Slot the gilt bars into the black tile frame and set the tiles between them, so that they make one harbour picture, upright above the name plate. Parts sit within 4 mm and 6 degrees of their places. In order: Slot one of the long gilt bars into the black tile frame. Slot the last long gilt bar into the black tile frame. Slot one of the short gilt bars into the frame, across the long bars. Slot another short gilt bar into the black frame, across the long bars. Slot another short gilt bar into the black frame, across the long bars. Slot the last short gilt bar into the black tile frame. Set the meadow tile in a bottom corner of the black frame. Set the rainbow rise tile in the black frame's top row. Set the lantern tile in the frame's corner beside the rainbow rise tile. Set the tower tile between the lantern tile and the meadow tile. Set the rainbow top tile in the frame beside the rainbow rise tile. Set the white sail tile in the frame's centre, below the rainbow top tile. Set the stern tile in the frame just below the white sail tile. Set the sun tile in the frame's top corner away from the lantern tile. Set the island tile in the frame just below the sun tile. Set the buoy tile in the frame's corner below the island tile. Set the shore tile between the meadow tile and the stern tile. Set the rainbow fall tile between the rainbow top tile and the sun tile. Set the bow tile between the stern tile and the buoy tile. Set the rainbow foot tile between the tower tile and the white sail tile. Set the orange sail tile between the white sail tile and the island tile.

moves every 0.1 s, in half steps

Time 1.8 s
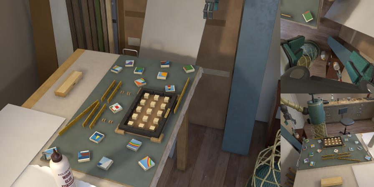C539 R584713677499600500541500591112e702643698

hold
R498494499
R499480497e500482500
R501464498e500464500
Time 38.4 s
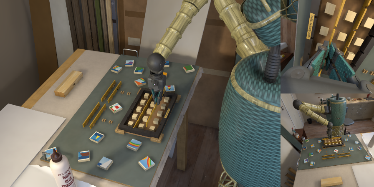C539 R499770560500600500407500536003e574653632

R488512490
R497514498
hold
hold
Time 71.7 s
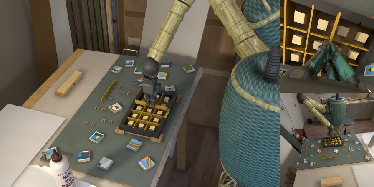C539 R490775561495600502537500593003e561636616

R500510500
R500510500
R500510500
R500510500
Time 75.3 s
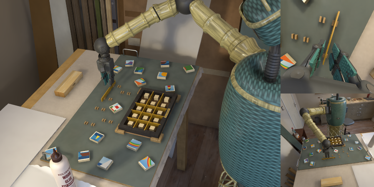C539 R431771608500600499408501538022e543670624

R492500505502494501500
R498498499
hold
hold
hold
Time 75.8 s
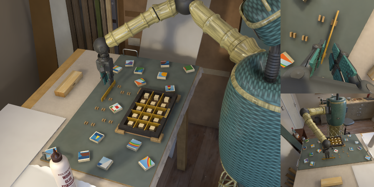C539 R431771609500600500407500537022e542670623

R500514496500500500490
R500528493
R497536491
R494534487
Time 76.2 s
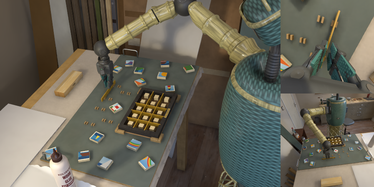C539 R430776608500600500407500537012e540672623

R496528488
R497520491501500503500
R498510496
R501504498
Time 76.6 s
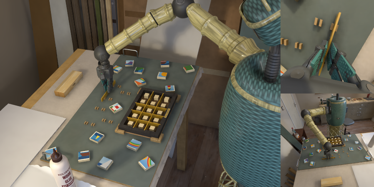C539 R430781606499600500407499537012e539674622

hold
hold
R500500500500500500488
hold
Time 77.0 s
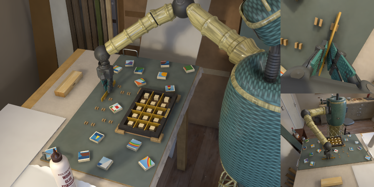C539 R430781606499600500407499537012e539674622

hold
hold
R499498497
Re501506503
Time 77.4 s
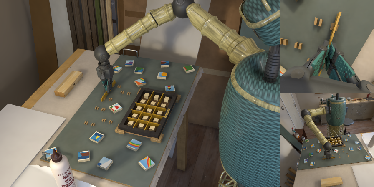C539 R430781606499600500407499537003e539674622

hold
hold
R500490500
R503476499
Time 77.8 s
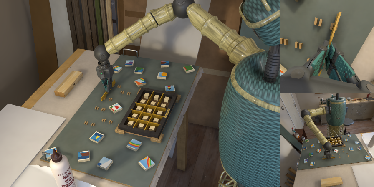C539 R430780606499600500407499537003e539674623

R510458495500506500500
R522446488500514500500
R540452478500528500500e535460508
R563468469501544498500e546460513
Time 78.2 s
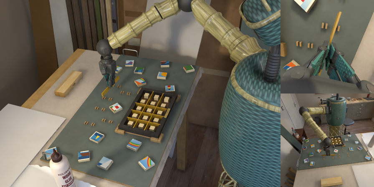C539 R437770602498600500414499551003e545667624

R585486460499558497500e555454514
R601494451498570499500e561450513
R610498448498576499500e563450512
R612500444498576499500e562448507
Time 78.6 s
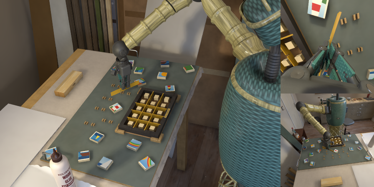C539 R456769594498600500446499584003e558656627

R615500444499578497500e558450502
R614500445499578497500e556454498
R609498446498576499500e553454496
R601500451498570499500e545458493
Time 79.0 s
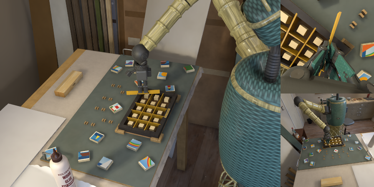C539 R483769580498600500508500600003e571645627

R583500461499558497500e533466493
R560500470499544497500
R536502481498526499500
R518506490498512499500
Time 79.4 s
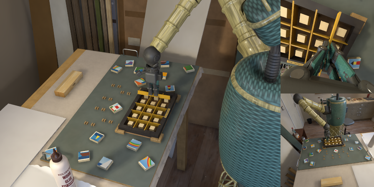C539 R495769575499600500535500594003e577639625

R508512495499506497500
R501514498
R498510499500500500500
hold
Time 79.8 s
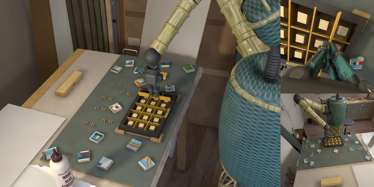C539 R495772575500600500537500593003e575639625

hold
hold
R500504500
R500508500
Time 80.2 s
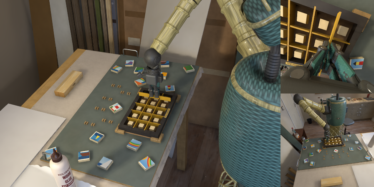C539 R495772575500600500537500593003e575639625

R500508500
R500504500
R502502501
hold
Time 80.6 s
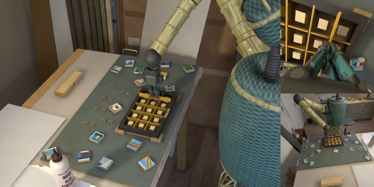C539 R496773575500600500537500593003e575640625

R503500502
hold
R501500503
R498500503
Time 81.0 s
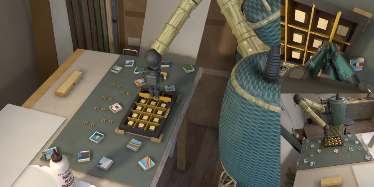C539 R496773575499600500536501593003e575640625

R497500501
R498502496
Re497502501
hold
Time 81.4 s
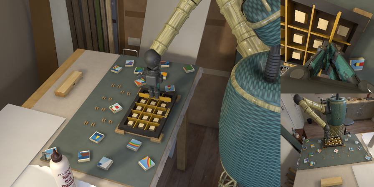C539 R495774575500600500536500593003e574640625

hold
R500500500503500507500
R498500499505500510500
R497500498503500509500
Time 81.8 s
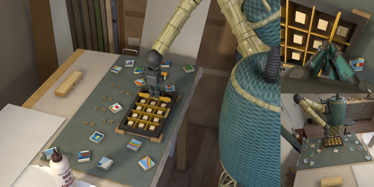C539 R495773575496600502536500593003e575639625

R495500497
R498502496
R499500494
R502500494
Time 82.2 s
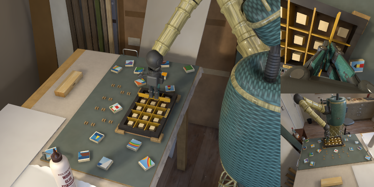C539 R495774575495600502536500593003e575639624

R503498495500502500500
R503500499
R501500503
hold
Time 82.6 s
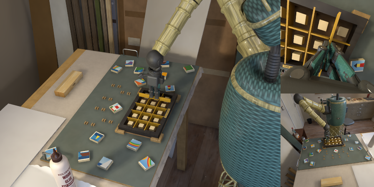C539 R495774575495600502537500593003e575639624

R500500500
hold
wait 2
R501504498
R501508498
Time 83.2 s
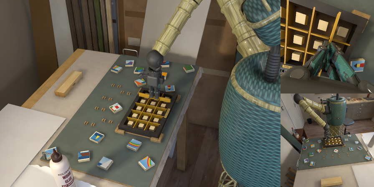C539 R495774575494600502537500593003e575638624

R501512498
R500514500e494512506
R500514500
R500514500
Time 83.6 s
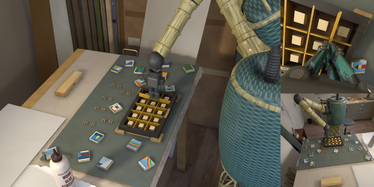C539 R496776575494600502537500593003e574640625

R500516500
R500520500
R500500500500500500500
hold
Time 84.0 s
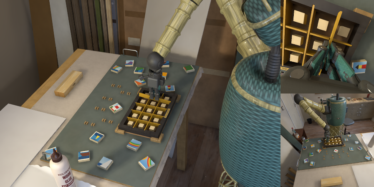C539 R496776575494600502537500593003e574639624

hold
hold
hold
hold
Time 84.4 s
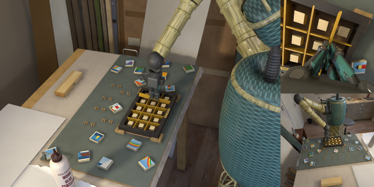C539 R496776575494600502537500593003e574639624

R500498500499500497500
R498496499498500496500
R498496499499500494500
R500496500497500493500
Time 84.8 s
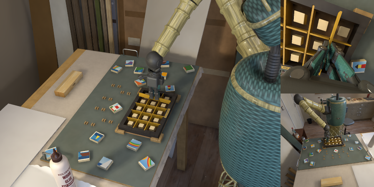C539 R496776575497600501537500593003e573639624

R498496499497502493500
R500496500499502494500
R498498499498500496500
R498500499499498497500
